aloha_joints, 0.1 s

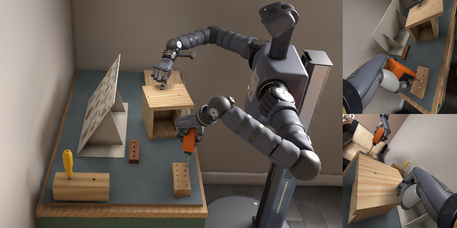R joints 78 54 -78 110 117 -35 -37, 503 -55 191, 13 46 -88, 22 85 48, 0, tips 21 44 80, 17 50 125, 6 44 74, -10 40 66, -22 38 60. L joints 107 99 -86 126 105 -71 -9, 382 360 226, 3 1 -100, -80 60 -2, 33, tips 31 -20 124, 22 -71 126, 6 -64 125, -10 -43 56, -22 -42 51. Torso joints 691. Base. Camera 443 1512 1093, 0 -83 -55, -100 -5 8
[1.871, 1.735, -1.501, 2.199, 1.829, -1.236, -0.157, 0.34, 0.031, -0.020, 0.124, 0.022, -0.071, 0.126, 0.006, -0.064, 0.125, -0.010, -0.043, 0.056, -0.022, -0.042, 0.051, 1.367, 0.939, -1.359, 1.918, 2.043, -0.607, -0.639, 0.00, 0.021, 0.044, 0.080, 0.017, 0.050, 0.125, 0.006, 0.044, 0.074, -0.010, 0.040, 0.066, -0.022, 0.038, 0.060, 0.691, 0.000, 0.000, 0.000]

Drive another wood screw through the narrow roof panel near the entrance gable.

[1.866, 1.728, -1.505, 2.195, 1.826, -1.230, -0.154, 0.19, 0.028, -0.053, 0.113, 0.021, -0.052, 0.121, 0.005, -0.050, 0.118, -0.010, -0.043, 0.056, -0.021, -0.042, 0.051, 1.357, 0.928, -1.372, 1.905, 2.034, -0.607, -0.644, 0.00, 0.021, 0.044, 0.080, 0.015, 0.055, 0.125, 0.006, 0.044, 0.075, -0.010, 0.041, 0.066, -0.022, 0.038, 0.060, 0.691, 0.000, 0.000, 0.000]
